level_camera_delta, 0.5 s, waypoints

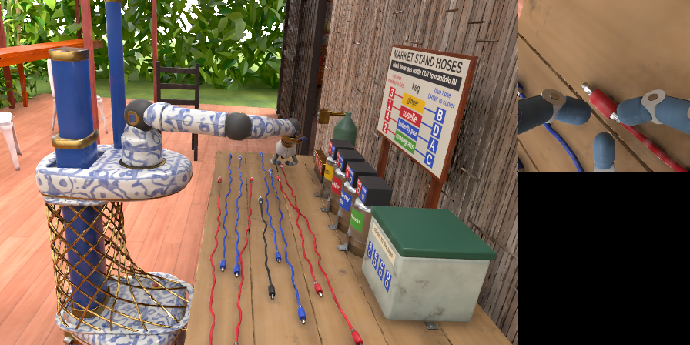R 151 575 1664, -3 79 62, 4 62 -79, 24, tips 0 -20 133, 17 10 133, -17 10 133. Base. Camera 606, 3 36 93, 100 -7 0

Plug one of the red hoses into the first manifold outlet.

R495517504500500500499t500500500i500500500m500500500 B500500500
